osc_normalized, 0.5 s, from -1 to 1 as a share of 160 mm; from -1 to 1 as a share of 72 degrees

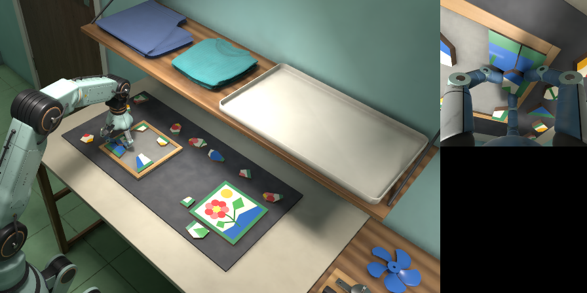R 522 119 31, 0 0 -100, 12 99 0, 40, tips 0 -27 132, 26 12 132, -25 12 132. Base. Camera -189 -897 1178, 57 44 -69, 66 -74 7

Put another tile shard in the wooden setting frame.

[-0.010, 0.004, 0.001, 0.000, 0.000, 0.000, 0.66, 0.000, -0.013, 0.011, 0.032, 0.011, 0.021, -0.033, 0.003, 0.021, 0.000, 0.000, 0.000]
